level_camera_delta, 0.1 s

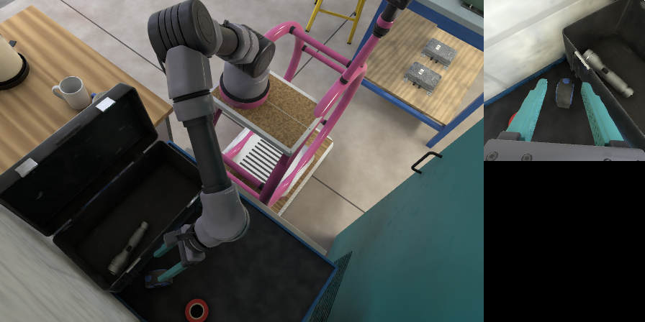R -125 890 157, -62 74 -27, -28 12 95, 50. Camera 2014, 7 89 45, 100 -8 0

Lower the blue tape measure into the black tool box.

R505536490512510493500
